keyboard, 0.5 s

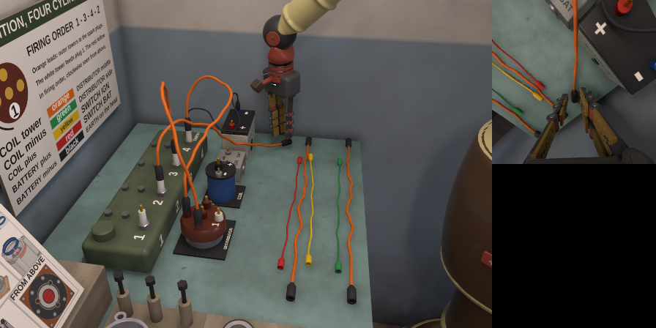R 101 613 1093, 8 100 6, -64 0 77, 26. Base. Camera 1471, 0 55 83, 100 0 0

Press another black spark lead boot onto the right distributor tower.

> f2
